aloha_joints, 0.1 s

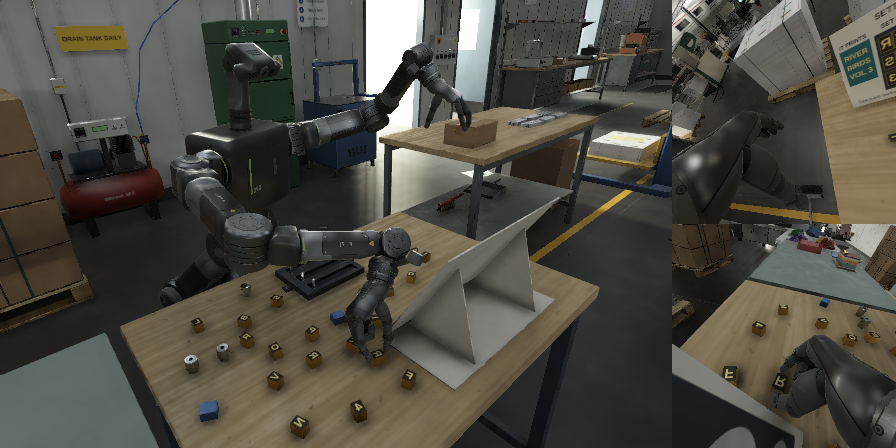R joints 84 30 -90 72 50 -112 169, 588 -321 33, 37 -23 -90, -53 -85 0, 17, tips 15 24 124, 15 69 126, 7 43 74, -10 40 66, -21 39 60. L joints 105 52 -56 86 73 -100 27, 541 339 356, 0 0 -100, -100 1 0, 96, tips 15 12 123, 21 -106 124, 4 -106 125, -13 -107 122, -28 -104 102. Torso joints 245. Base. Camera 823 -905 612, -43 79 -42, 88 46 -4
[1.826, 0.914, -0.976, 1.499, 1.270, -1.745, 0.464, 1.00, 0.015, 0.012, 0.123, 0.021, -0.106, 0.124, 0.004, -0.106, 0.125, -0.013, -0.107, 0.122, -0.028, -0.104, 0.102, 1.471, 0.517, -1.577, 1.251, 0.879, -1.961, 2.946, 0.18, 0.015, 0.024, 0.124, 0.015, 0.069, 0.126, 0.007, 0.043, 0.074, -0.010, 0.040, 0.066, -0.021, 0.039, 0.060, 0.245, 0.000, 0.000, 0.000]

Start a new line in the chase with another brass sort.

[1.826, 0.915, -0.976, 1.500, 1.271, -1.746, 0.465, 1.00, 0.015, 0.012, 0.123, 0.021, -0.106, 0.124, 0.004, -0.106, 0.125, -0.013, -0.107, 0.122, -0.028, -0.104, 0.102, 1.457, 0.518, -1.574, 1.245, 0.876, -1.948, 2.949, 0.12, 0.015, 0.026, 0.124, 0.015, 0.063, 0.126, 0.007, 0.044, 0.074, -0.010, 0.040, 0.065, -0.021, 0.039, 0.060, 0.245, 0.000, 0.000, 0.000]
